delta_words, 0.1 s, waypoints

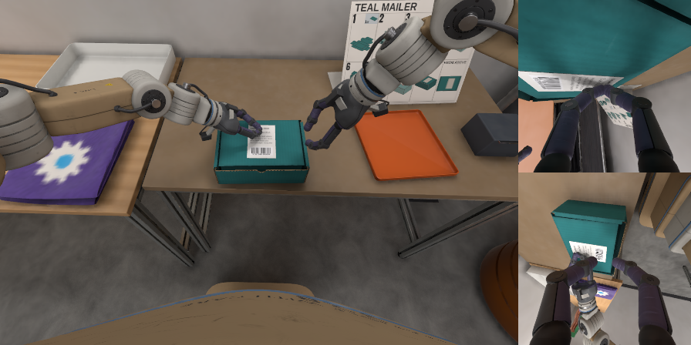R 112 404 359, -42 89 16, 1 17 -98, 22, tips 0 -19 146, 0 19 146. L -6 495 464, 66 66 35, -39 -10 91, 0, tips 0 5 145, 0 -5 146. Base. Head 1 57. Camera 589, 0 84 54, 100 0 0

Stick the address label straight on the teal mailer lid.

R right 0 close 1t500500500i500500500 L left 2 down 4 tipaway 0 open 1t500476485i500537473 B500500500 E499500
